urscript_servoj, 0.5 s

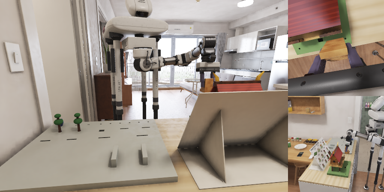R joints -98 93 75 120 -100 -93 -7, 589 247 220, 13 -4 -99, -26 -96 1, 44. Torso joints 683. Base. Camera 1195 -348 344, -91 34 -23, 35 94 -1
servoj([-1.7179, 1.6315, 1.3083, 2.0859, -1.7464, -1.6281, -0.1285])
rq_move(154)
set_torso([0.683])
set_base([0.000, 0.000, 0.0000])

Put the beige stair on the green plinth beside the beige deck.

servoj([-1.7496, 1.4930, 1.4971, 1.9171, -1.5381, -1.5291, 0.1002])
rq_move(177)
set_torso([0.685])
set_base([0.000, 0.000, 0.0001])
